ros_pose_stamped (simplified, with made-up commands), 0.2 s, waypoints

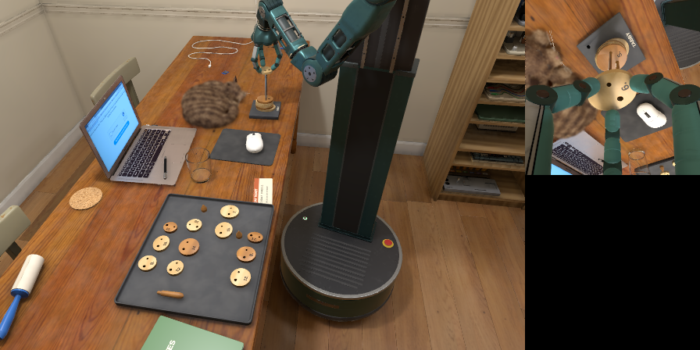R -146 -415 203, 0 0 -100, 75 66 0, 40, tips 0 -24 152, 26 15 153, -27 15 153. Base. Camera 1066 115 827, -68 -31 -67, -40 92 -2
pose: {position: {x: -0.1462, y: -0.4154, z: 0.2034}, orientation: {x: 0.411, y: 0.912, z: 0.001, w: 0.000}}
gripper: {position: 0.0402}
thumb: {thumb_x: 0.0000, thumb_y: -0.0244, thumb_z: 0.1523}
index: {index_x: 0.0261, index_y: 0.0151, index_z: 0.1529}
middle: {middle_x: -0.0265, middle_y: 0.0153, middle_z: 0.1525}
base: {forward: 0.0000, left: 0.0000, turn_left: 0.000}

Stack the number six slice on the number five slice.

pose: {position: {x: -0.1463, y: -0.4155, z: 0.1982}, orientation: {x: 0.411, y: 0.912, z: 0.001, w: 0.000}}
gripper: {position: 0.0255}
thumb: {thumb_x: 0.0000, thumb_y: -0.0171, thumb_z: 0.1489}
index: {index_x: 0.0134, index_y: 0.0082, index_z: 0.1483}
middle: {middle_x: -0.0152, middle_y: 0.0087, middle_z: 0.1483}
base: {forward: -0.0002, left: 0.0000, turn_left: 0.001}
